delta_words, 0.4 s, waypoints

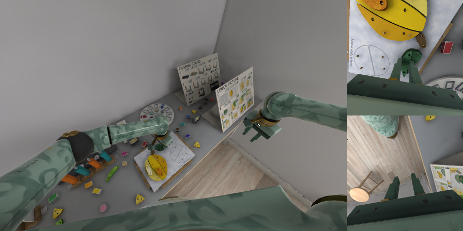R 353 475 273, 1 100 0, -49 1 87, 32. L -61 622 297, 0 100 0, -76 0 65, 19. Base. Head -8 50. Camera 667, 0 77 64, 100 0 0

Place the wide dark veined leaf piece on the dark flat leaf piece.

R right 0 L right 0 open 15 B500500500
